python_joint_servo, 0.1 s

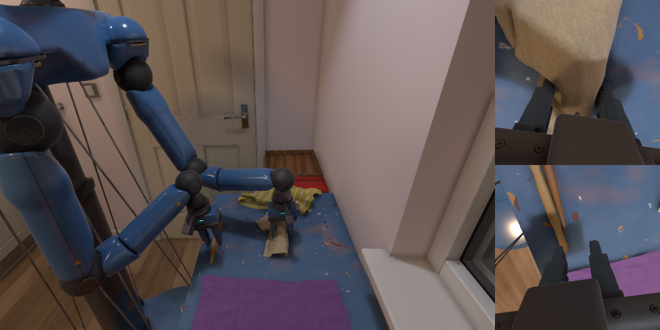R joints -45 -9 125 -9 -108 -48, 324 -16 897, 21 0 -98, 98 0 21, 29. L joints -16 21 79 0 -100 107, 544 80 842, 0 0 -100, 100 1 0, 50. Torso joints 708. Base. Camera 494 -612 1504, -7 87 -48, 100 6 -5
right.servo_j([-0.792, -0.159, 2.187, -0.157, -1.877, -0.842])
right.gripper.move(0.029)
left.servo_j([-0.286, 0.367, 1.379, -0.004, -1.747, 1.865])
left.gripper.move(0.050)
torso.move(0.708)
base.move(0.000, 0.000, 0.000)

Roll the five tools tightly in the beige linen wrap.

left.servo_j([-0.286, 0.368, 1.424, -0.004, -1.795, 1.861])
left.gripper.move(0.054)
